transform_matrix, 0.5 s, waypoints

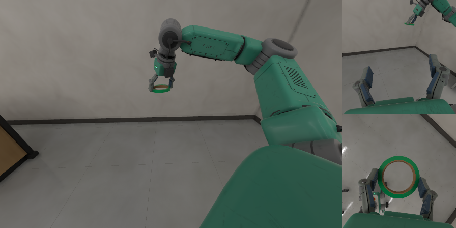R 511 -395 394, 41 -11 -91, -26 -97 0, 89. L 440 115 351, 28 -94 -18, -87 -33 37, 116. Base. Head -45 32. Camera 109 -65 570, 60 -60 -53, -70 -71 0
right matrix: 0.877 -0.257 0.406 0.511 -0.233 -0.966 -0.109 -0.395 0.420 0.001 -0.908 0.394; gripper: 0.089
left matrix: 0.411 -0.867 0.281 0.440 -0.048 -0.328 -0.943 0.115 0.910 0.374 -0.177 0.351; gripper: 0.116
base: 0.000 0.000 0.000
head: -0.778 0.551

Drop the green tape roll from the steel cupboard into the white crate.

right matrix: 0.876 -0.257 0.408 0.510 -0.233 -0.966 -0.108 -0.396 0.422 -0.001 -0.906 0.395; gripper: 0.070
left matrix: 0.409 -0.868 0.281 0.439 -0.049 -0.329 -0.943 0.114 0.911 0.372 -0.178 0.351
base: 0.070 -0.006 0.046
head: -0.776 0.551
